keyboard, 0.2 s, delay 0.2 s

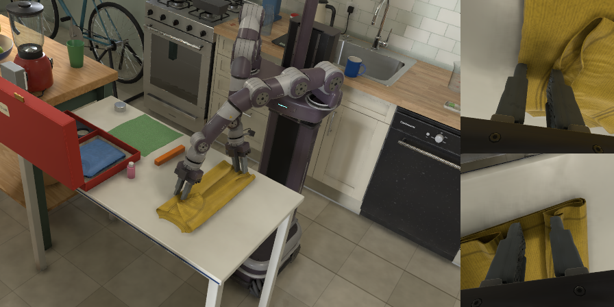R 196 1222 1614, 27 94 -19, 76 -33 -56, 29. L -41 1215 1413, -24 94 -22, 80 7 -59, 24. Base. Camera 2048, 7 58 81, 99 -12 0

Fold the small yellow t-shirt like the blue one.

R> a7 r2 w5 i1 j1 z8 L> a12 r2 w9 j2
